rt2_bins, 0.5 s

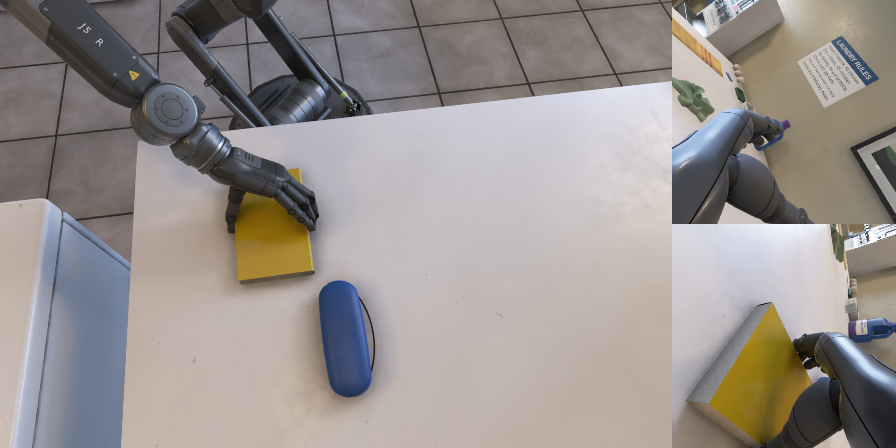R 398 -510 12, 38 -34 -86, 70 72 2, 96, tips 15 -15 121, 21 112 121, 4 109 124, -12 107 121, -28 103 103. L 465 -64 416, 50 -85 16, -87 -50 5, 96, tips 15 12 123, 21 -106 124, 4 -106 125, -13 -107 122, -28 -104 102. Camera 650 -682 639, -25 33 -91, 80 60 0

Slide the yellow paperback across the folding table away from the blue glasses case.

0 121 118 128 128 128 128 2 128 128 128 128 128 128 128 128 128 128 128 128 128 128 128 128 128 128 128 128 128 0 128 128 128 128 128 128 128 128 128 128 128 128 128 128 128
